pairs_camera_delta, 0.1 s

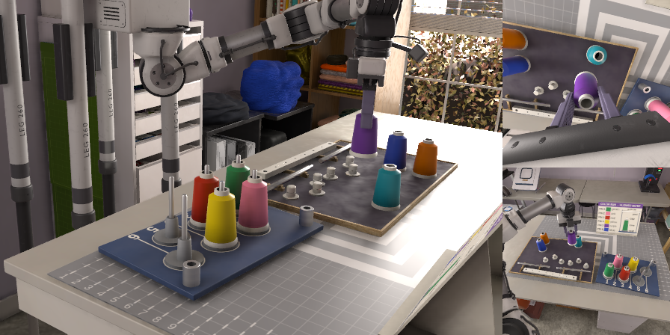R 221 -93 1137, -3 95 32, -18 31 -93, 42. Base. Camera 436, 4 -95 -32

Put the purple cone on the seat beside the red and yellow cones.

position x=-46 y=+0 z=-34 rotation rx=-0.1 ry=+0.0 rz=+0.2 grip=-10 | base forward=+0 left=+0 turn_left=+0.0
